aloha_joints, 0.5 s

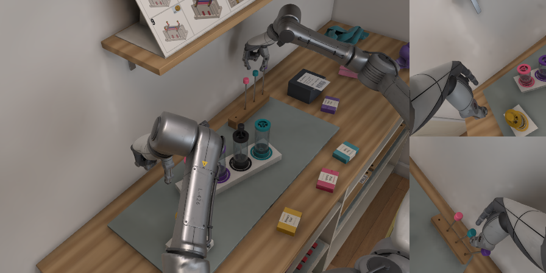R joints 73 58 -41 75 76 -77 9, 800 -357 219, 0 0 -100, 94 34 0, 19, tips 15 26 134, 17 76 135, 7 47 80, -11 44 71. L joints 84 77 -47 112 83 -89 50, 638 303 345, 0 0 -100, -100 8 0, 41, tips 12 -12 134, 16 -90 136, 7 -47 80, -11 -43 71. Torso joints 648. Base. Camera 92 701 1084, 50 -52 -69, -76 -64 -6
[1.474, 1.340, -0.826, 1.948, 1.453, -1.545, 0.878, 0.39, 0.012, -0.012, 0.134, 0.016, -0.090, 0.136, 0.007, -0.047, 0.080, -0.011, -0.043, 0.071, 1.268, 1.005, -0.721, 1.312, 1.320, -1.338, 0.161, 0.18, 0.015, 0.026, 0.134, 0.017, 0.076, 0.135, 0.007, 0.047, 0.080, -0.011, 0.044, 0.071, 0.648, 0.000, 0.000, 0.000]

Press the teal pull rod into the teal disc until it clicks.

[1.474, 1.340, -0.826, 1.948, 1.453, -1.545, 0.878, 0.39, 0.012, -0.011, 0.134, 0.016, -0.090, 0.136, 0.006, -0.047, 0.080, -0.011, -0.043, 0.071, 1.235, 1.003, -0.721, 1.330, 1.307, -1.313, 0.167, 0.06, 0.016, 0.035, 0.134, 0.017, 0.067, 0.135, 0.007, 0.047, 0.080, -0.011, 0.044, 0.071, 0.648, 0.000, 0.000, 0.000]
